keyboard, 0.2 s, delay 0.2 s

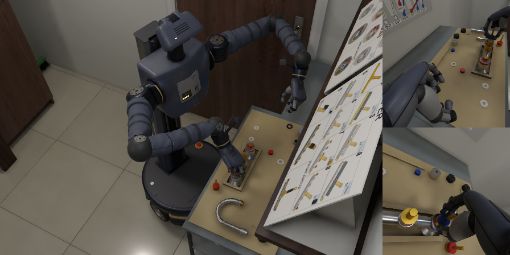R 86 1457 957, 1 100 0, 64 0 -77, 21, tips 16 28 125, 24 64 125, 6 65 126, -10 42 56, -22 42 51. L 317 1416 1245, -48 87 -13, -26 0 96, 25, tips 16 -19 106, 16 -75 108, 6 -43 74, -10 -40 66, -21 -39 59. Base. Camera 1556, -5 77 63, 100 7 0

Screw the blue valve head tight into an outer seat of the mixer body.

R> a1 r1 s1 e24 x15
